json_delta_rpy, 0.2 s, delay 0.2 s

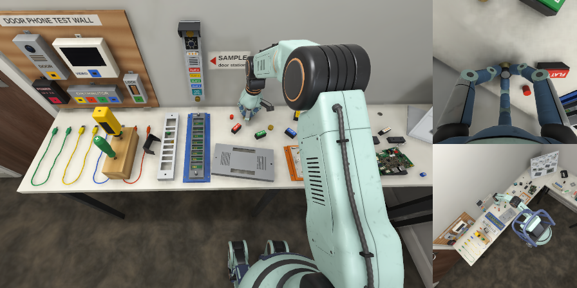R 592 64 20, 1 0 -100, -27 96 0, 16, tips 0 -15 146, 15 8 146, -14 8 146. Base. Camera 42 209 682, 52 -1 -85, -1 -100 0

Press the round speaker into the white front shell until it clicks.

{"arm": {"position": {"x": 0.0, "y": 0.0, "z": 2.9}, "grip": 0.01}}
